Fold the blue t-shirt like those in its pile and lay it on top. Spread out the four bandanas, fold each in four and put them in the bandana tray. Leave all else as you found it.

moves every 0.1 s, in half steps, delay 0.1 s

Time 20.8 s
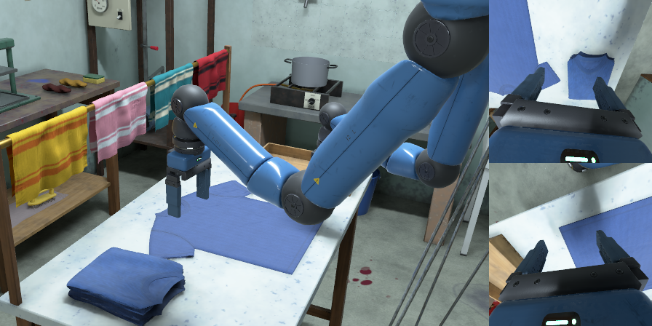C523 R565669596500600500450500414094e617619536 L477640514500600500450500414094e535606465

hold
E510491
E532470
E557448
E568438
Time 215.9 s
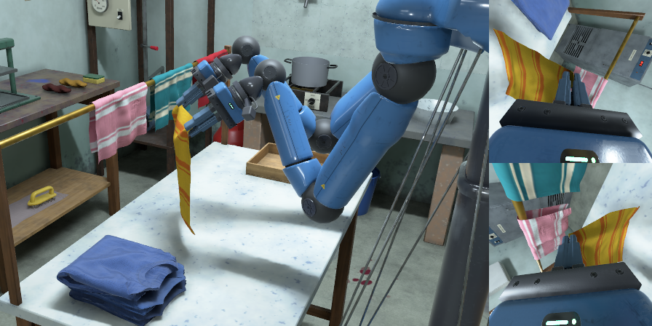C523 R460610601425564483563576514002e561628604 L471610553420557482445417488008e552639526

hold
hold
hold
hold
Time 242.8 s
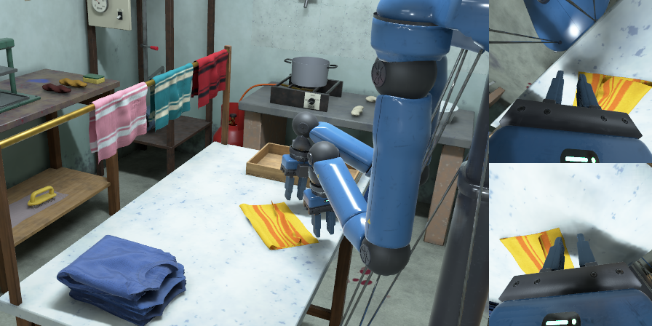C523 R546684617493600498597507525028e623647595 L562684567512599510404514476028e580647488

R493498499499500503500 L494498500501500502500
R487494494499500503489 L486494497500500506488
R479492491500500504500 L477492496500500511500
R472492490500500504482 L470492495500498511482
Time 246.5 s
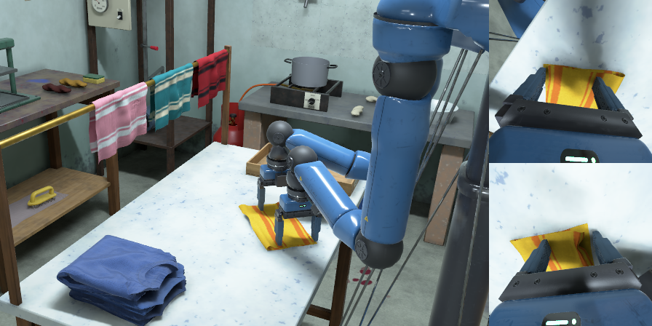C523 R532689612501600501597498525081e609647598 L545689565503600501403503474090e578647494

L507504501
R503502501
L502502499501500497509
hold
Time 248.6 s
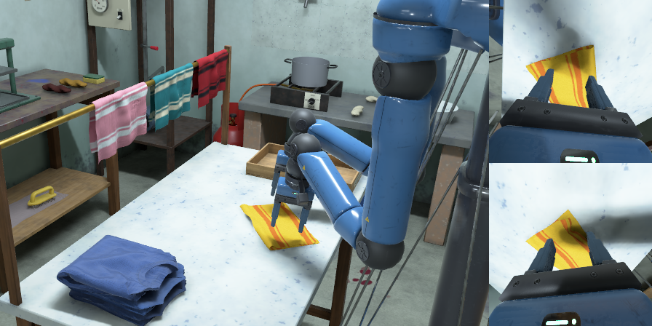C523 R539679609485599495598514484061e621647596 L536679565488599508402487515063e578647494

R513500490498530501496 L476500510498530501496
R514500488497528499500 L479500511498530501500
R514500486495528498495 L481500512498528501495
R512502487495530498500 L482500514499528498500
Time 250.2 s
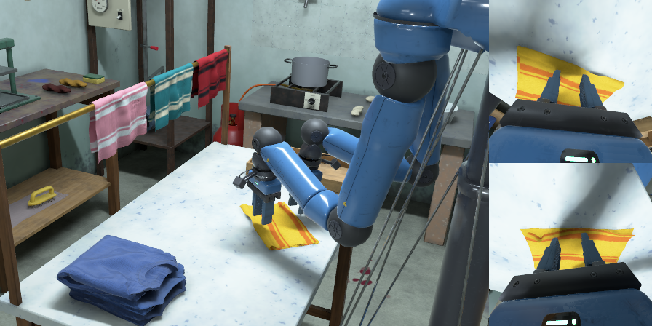C523 R546681594489599498546503411041e629647597 L521681578501600507453494588039e565645513

R497508482501522491500 L493510514494522500500
R498506486500516494500 L496506510494516502500
R498504490500510496500 L499504507496512502500
R500502494499506498500
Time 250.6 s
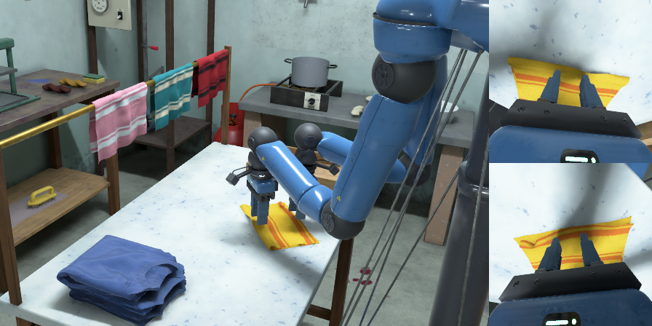C523 R546683591495600499531501405038e625647597 L519684582502600501469499595039e563644517

hold
hold
R500502500 L500502500
R500506500 L500506500
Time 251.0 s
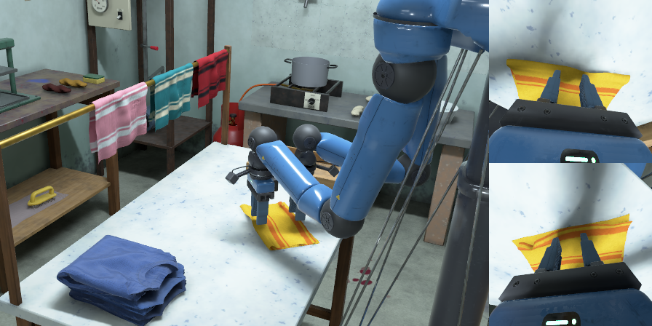C523 R546684590496600499528500404038e624647597 L519684582501600501471500596039e562644518

R501510502501500497500 L500510500
R501512502 L500512500
R502514499 L500516500498500501500
R502516499 L502518499
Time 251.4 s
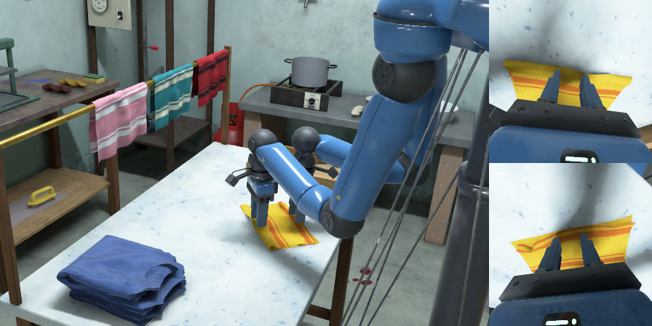C523 R546686590497600500528500404038e624647597 L519686582501600501471500596039e563644518

R503516501 L501514502501500502500
R501514502499500498500 L501512502
R500510500 L502510499
R500506500 L500508500
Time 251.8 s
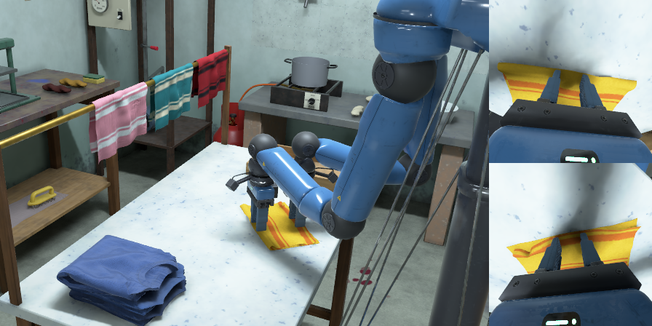C523 R546689590498600499528500404038e625647597 L519689582500600500471500596039e563644517

hold
R500506500
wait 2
R500506500500500500492 L500506500500500500490
L500506500500500500490
R500506500500500500492 L500506500500500500490
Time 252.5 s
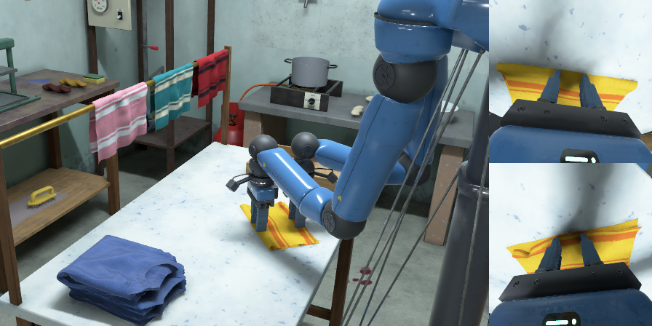C523 R546689590498600500528500404038e625647597 L519690582500600500471500596039e563644517

hold
hold
hold
R500506500500500500493 L500506500500500500495
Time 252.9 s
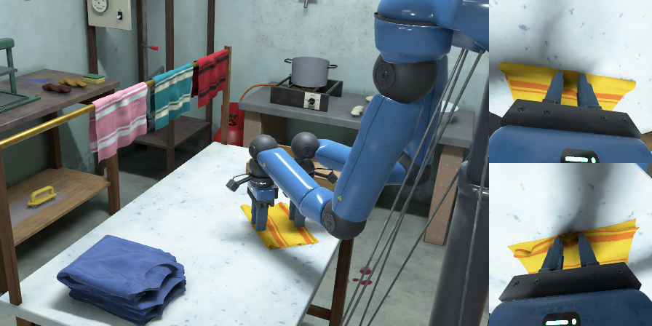C523 R546689590498600500528500404031e625647597 L519690582500600500471500596029e563644517

hold
hold
hold
R500506500500500500494 L500506500500500500493
hold
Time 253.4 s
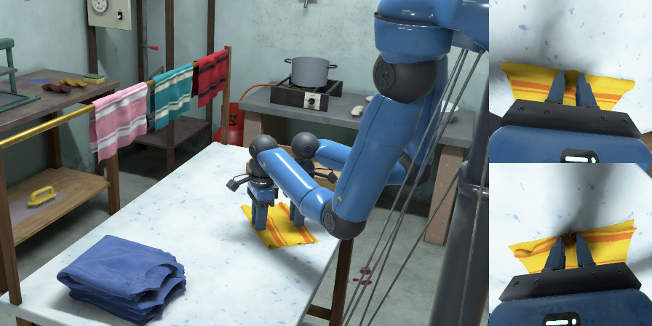C523 R546689590498600500528500404019e625647597 L519690582500600500471500596019e563644517

R501506502
hold
R501506502500500500493 L500506500500500500493
hold
hold
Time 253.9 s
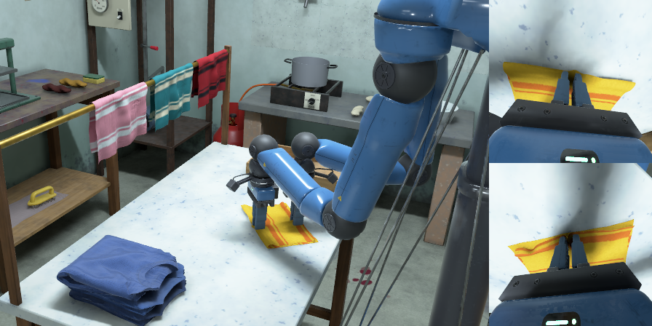C523 R546689590498600500528500404012e625647597 L519690582500600500471499596012e563644517

hold
R500506500500500500496 L500506500499500498496
hold
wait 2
R501506502499500498495 L500506500500500500495
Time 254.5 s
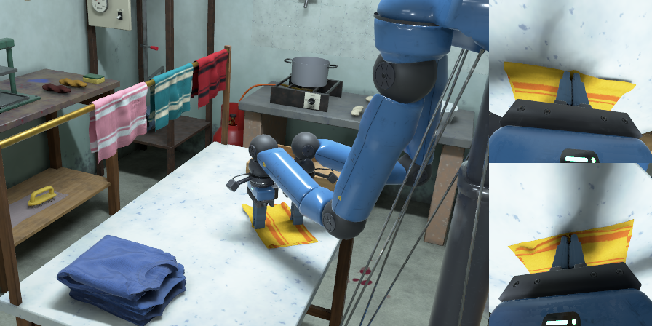C523 R546689590498600500528500404006e625647597 L519690582500600500471500596006e563644517

hold
hold
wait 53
R502506499500500500510 L500506500498500501510
R502504499500500500520 L500504500498500501522
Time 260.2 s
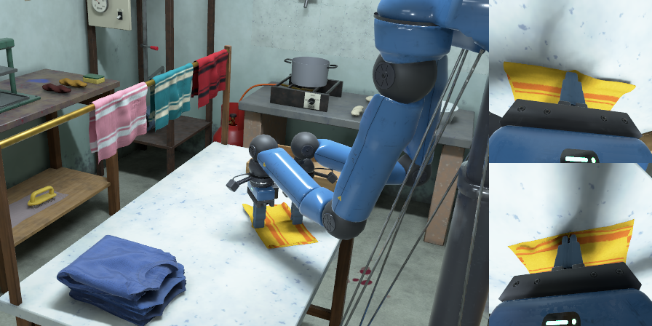C523 R546689590498600499528500404002e625647597 L519690582500600500471500596000e563644517

hold
hold
hold
hold
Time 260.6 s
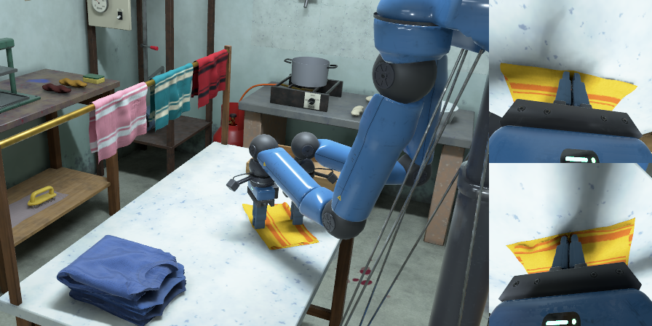C523 R546689590498600499528500404014e625647597 L519690582500600500471500596015e563644517

R501504502
R501504502500500500510 L500504500500500500510
hold
R500502500500500500519 L500502500500500500519
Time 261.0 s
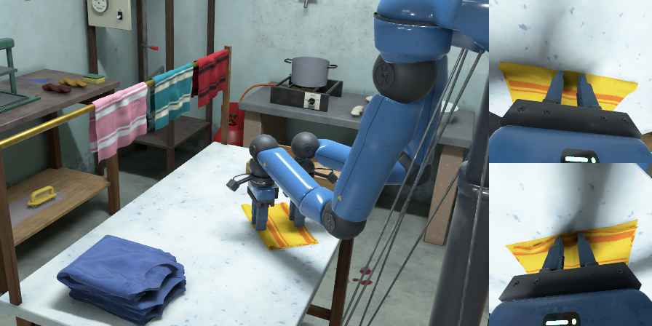C523 R546689590498600499528500404032e625647597 L519690582500600500471500596031e563644517

R503496501 L500496500501500497500
R503490501500500504524 L500490500501500497525
R503488501499500507500 L498490501501500497500
R504492500499500507500 L500492500501500497500
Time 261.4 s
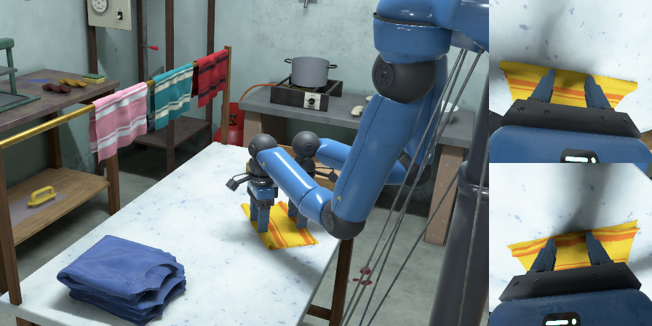C523 R546688590496600499528500404070e627647597 L519688582501600501471500596070e563644517

R504498500498500505500 L502496499501500497500
R502502499498500505500 L500502500501500497500
R500504500 L500506500
R500508500 L500508500
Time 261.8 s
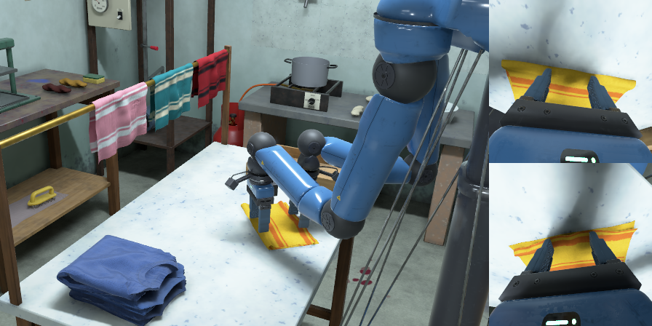C523 R547688590492600498528500404070e630647598 L519688582503600501471500596071e563644517

R500512500 L500512500
R500512500 L499514498
R500508500
hold
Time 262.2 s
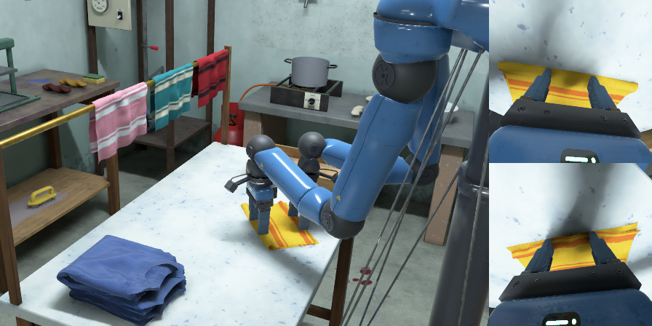C523 R547689590491600498528500404070e630646598 L519690582503600501471500596070e563644517

hold
R501508502500500500495 L500508500499500498494
hold
hold
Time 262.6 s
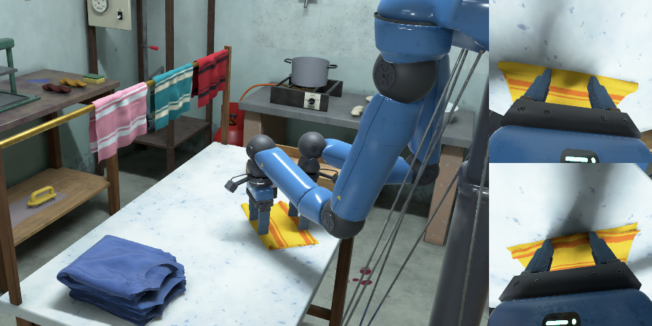C523 R547689590491600497528500404070e630646597 L519690582503600501471500596070e562644518

L499508498500500500500
hold
hold
R500508500502500499496 L500508500500500500496
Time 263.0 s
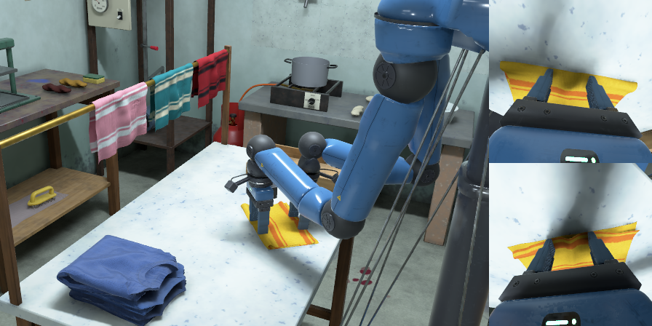C523 R547689590491600497528500404065e630647597 L519690582503600501471500596065e563644517

hold
hold
hold
R501508502500500500495 L500508500499500498495
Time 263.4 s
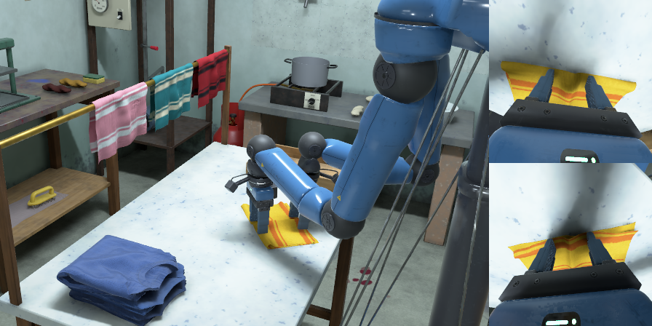C523 R547689590491600498528500404061e630647598 L519690582503600501471500596061e563644517

hold
hold
hold
R501508502500500500496 L499508498500500500496
hold
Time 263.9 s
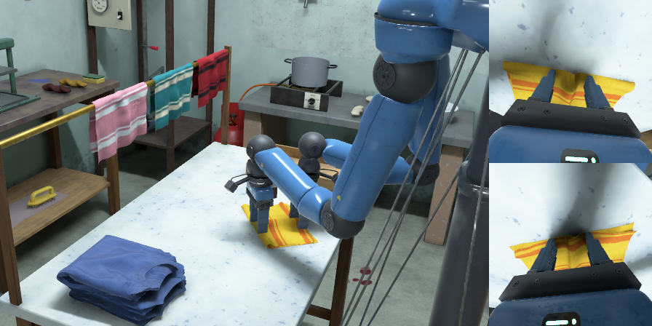C523 R547689590491600497528500404053e630647598 L519690582503600501471500596052e563644517

hold
L500508500
R501508502502500499495 L500508500499500498496
hold
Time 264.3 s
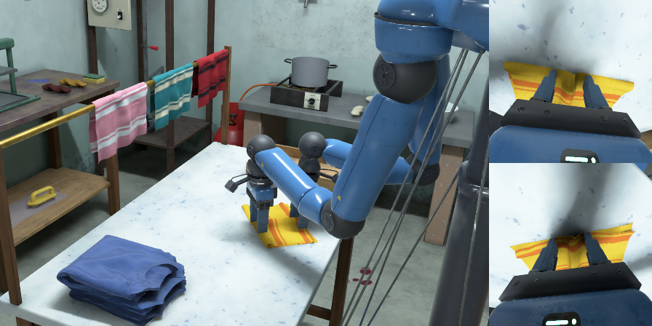C523 R547689590491600497528500404048e630647598 L519690582503600501471500596048e563644517

hold
hold
R499508503500500500496 L499508498500500500495
hold
hold
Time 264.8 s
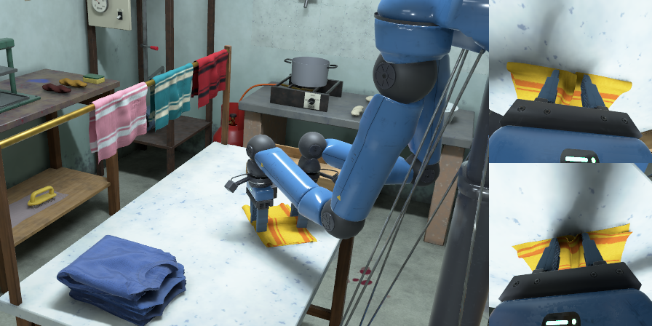C523 R547689590491600497528500404044e630647597 L519690582503600501471500596043e563644517

hold
R500508500502500499496 L500508500499500498496
hold
hold
